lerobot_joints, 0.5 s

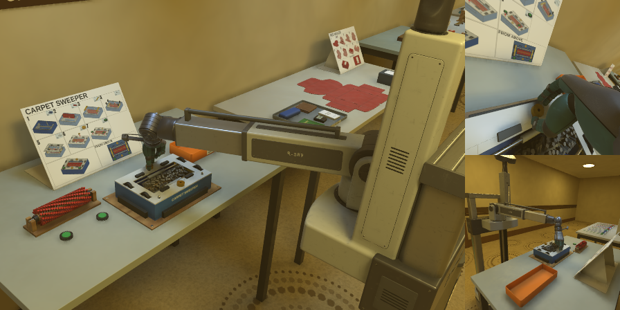R joints -18 84 200 -35 -70 73, 782 140 88, 1 1 -100, 68 -73 0, 33, tips 15 24 122, 23 72 123, 6 71 123, -9 32 78, -18 32 70. Torso joints 710. Base. Camera -285 1101 912, 52 -71 -48, -78 -62 8
{"j1.pos": -17.8, "j2.pos": 84.5, "j3.pos": 199.6, "j4.pos": -34.8, "j5.pos": -70.1, "j6.pos": 73.2, "grip.pos": 35, "thumb_x.pos": 14.9, "thumb_y.pos": 23.7, "thumb_z.pos": 122.3, "index_x.pos": 23.2, "index_y.pos": 72.2, "index_z.pos": 122.7, "middle_x.pos": 6.3, "middle_y.pos": 71.3, "middle_z.pos": 122.7, "ring_x.pos": -8.7, "ring_y.pos": 31.5, "ring_z.pos": 78.2, "little_x.pos": -18.3, "little_y.pos": 31.8, "little_z.pos": 69.9, "t1.pos": 709.5, "forward.pos": 0.0, "left.pos": 0.0, "turn_left.pos": 0.0}

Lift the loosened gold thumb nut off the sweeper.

{"j1.pos": -18.2, "j2.pos": 85.1, "j3.pos": 318.1, "j4.pos": -30.1, "j5.pos": -107.3, "j6.pos": 124.9, "grip.pos": 24, "thumb_x.pos": 15.0, "thumb_y.pos": 29.5, "thumb_z.pos": 121.7, "index_x.pos": 24.2, "index_y.pos": 66.2, "index_z.pos": 122.7, "middle_x.pos": 6.3, "middle_y.pos": 66.3, "middle_z.pos": 122.7, "ring_x.pos": -8.7, "ring_y.pos": 31.4, "ring_z.pos": 77.5, "little_x.pos": -18.2, "little_y.pos": 32.3, "little_z.pos": 70.5, "t1.pos": 709.5, "forward.pos": 0.0, "left.pos": -0.2, "turn_left.pos": 0.0}
